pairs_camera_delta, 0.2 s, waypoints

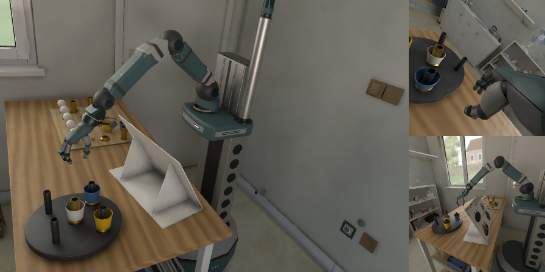R -471 81 1136, -15 89 43, -71 21 -67, 42, tips 15 18 124, 21 76 126, 4 75 125. Base. Camera 796, 14 -88 -44

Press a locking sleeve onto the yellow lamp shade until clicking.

position x=-21 y=-30 z=+58 rotation rx=-0.3 ry=+5.1 rz=+2.0 grip=-1 thumb thumb_x=+0 thumb_y=+0 thumb_z=+0 middle middle_x=+0 middle_y=+1 middle_z=+0 | base forward=+0 left=+0 turn_left=+0.0
